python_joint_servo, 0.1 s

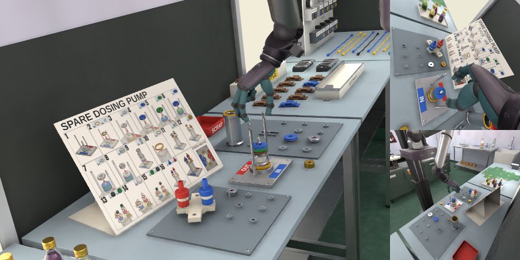R joints -20 77 -37 108 -54 -63 30, 487 2 976, 2 -2 -100, 71 70 0, 52, tips 15 13 124, 24 80 126, 6 80 125, -10 40 66, -21 39 60. Torso joints 971. Base. Camera -12 1119 1369, 50 -80 -32, -86 -49 -13
arm.servo_j([-0.351, 1.337, -0.644, 1.878, -0.950, -1.107, 0.523])
arm.gripper.move(0.052)
arm.move_thumb(0.015, 0.013, 0.124)
arm.move_index(0.024, 0.080, 0.126)
arm.move_middle(0.006, 0.080, 0.125)
arm.move_ring(-0.010, 0.040, 0.066)
arm.move_little(-0.021, 0.039, 0.060)
torso.move(0.971)
base.move(0.000, 0.000, 0.000)

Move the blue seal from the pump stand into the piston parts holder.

arm.servo_j([-0.325, 1.441, -0.599, 1.802, -0.881, -1.099, 0.482])
